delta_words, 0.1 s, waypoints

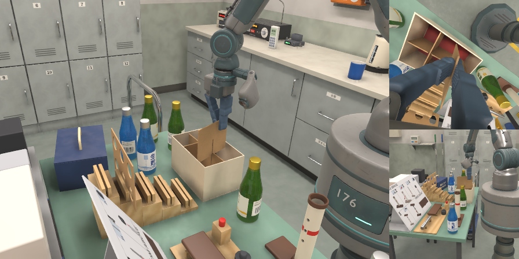R 95 428 855, 1 100 0, 73 -1 -68, 2. Base. Camera 628, 1 46 89, 100 -3 0

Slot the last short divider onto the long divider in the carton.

R right 3 down 19 near 2 cw 4 close 2 B500500500
